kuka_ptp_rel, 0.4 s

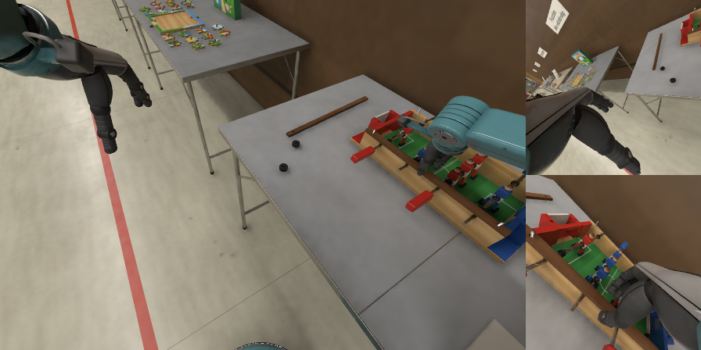R joints 87 49 -92 85 45 -81 96, 598 -388 95, -1 -1 -100, 61 -80 0, 36, tips 15 21 125, 22 72 126, 4 72 125. L joints 86 59 -49 131 71 -103 61, 448 244 319, -3 0 -100, -100 0 3, 96, tips 15 12 123, 21 -106 124, 4 -106 125. Torso joints 265. Base. Camera 161 6 554, 63 5 -77, 8 -100 0

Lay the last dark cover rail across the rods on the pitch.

R: PTP_REL {A1 2.04, A2 5.03, A3 1.64, A4 4.42, A5 2.58, A6 11.66, A7 -21.12}
L: PTP_REL {A1 -0.02, A2 -0.02, A3 -0.02, A4 -0.07, A5 -0.03, A6 0.02, A7 -0.05}
